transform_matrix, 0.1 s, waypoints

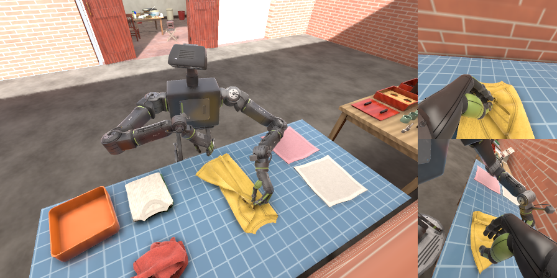R 303 14 893, 0 0 -100, 6 100 0, 24, tips 15 28 124, 21 67 125, 4 68 125, -12 68 122, -28 70 109. L 583 207 822, 34 -57 -75, -85 -52 0, 0, tips 13 -41 123, 21 -54 126, 3 -57 126, -13 -57 123, -29 -60 110. Base. Camera 984 -68 1607, -73 12 -68, 16 99 0
right matrix: -0.998 0.055 -0.002 0.303 0.055 0.998 0.005 0.014 0.003 0.004 -1.000 0.893; gripper: 0.024; thumb: 0.015 0.028 0.124; index: 0.021 0.067 0.125; middle: 0.004 0.068 0.125; ring: -0.012 0.068 0.122; little: -0.028 0.070 0.109
left matrix: 0.389 -0.855 0.343 0.583 -0.640 -0.519 -0.567 0.207 0.663 0.001 -0.749 0.822; gripper: 0.000; thumb: 0.013 -0.041 0.123; index: 0.021 -0.054 0.126; middle: 0.003 -0.057 0.126; ring: -0.013 -0.057 0.123; little: -0.029 -0.060 0.110
base: 0.000 0.000 0.000

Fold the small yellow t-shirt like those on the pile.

right matrix: -0.998 0.061 -0.004 0.308 0.061 0.998 -0.006 0.010 0.004 -0.006 -1.000 0.888; gripper: 0.025; thumb: 0.015 0.026 0.124; index: 0.021 0.068 0.125
left matrix: 0.389 -0.855 0.343 0.583 -0.640 -0.519 -0.567 0.208 0.663 0.001 -0.749 0.823; gripper: 0.032; thumb: 0.016 -0.022 0.124; index: 0.021 -0.071 0.125; middle: 0.004 -0.069 0.125; ring: -0.012 -0.069 0.121; little: -0.028 -0.069 0.109
base: 0.000 -0.001 -0.001
